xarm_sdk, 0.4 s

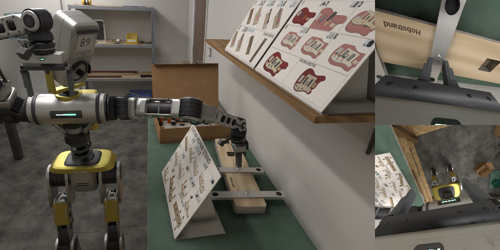R 278 22 512, 0 0 -100, 0 -100 0, 110. L 84 738 89, 1 14 -99, -100 8 0, 24. Base. Camera 1117 327 783, -90 14 -42, 13 99 4
right.set_servo_cartesian([278.4, 21.7, 512.1, -180.0, 0.0, -0.1])
right.set_gripper_position(850)
left.set_servo_cartesian([84.0, 738.4, 89.1, 179.9, 8.1, -94.7])
left.set_gripper_position(184)
base.move(0.0, 0.0, 0.0)

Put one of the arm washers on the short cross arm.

right.set_servo_cartesian([278.4, 21.6, 512.0, -180.0, 0.0, -0.1])
left.set_servo_cartesian([83.7, 739.9, 84.4, 180.2, 8.6, -94.7])
left.set_gripper_position(174)
base.move(-0.1, 0.0, 0.0)
